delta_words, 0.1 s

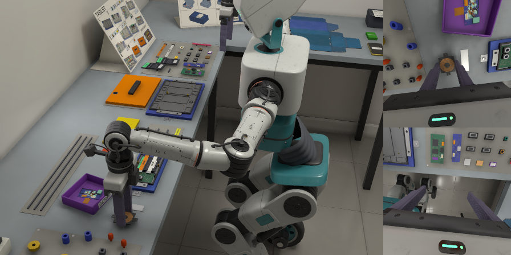R 162 762 1887, 0 100 0, 26 0 96, 128. L -169 883 935, 0 100 0, 20 0 98, 45. Base. Camera 1726, 1 54 84, 100 -2 0

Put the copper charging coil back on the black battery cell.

R right 0 L right 3 up 27 away 16 close 5 B500500500
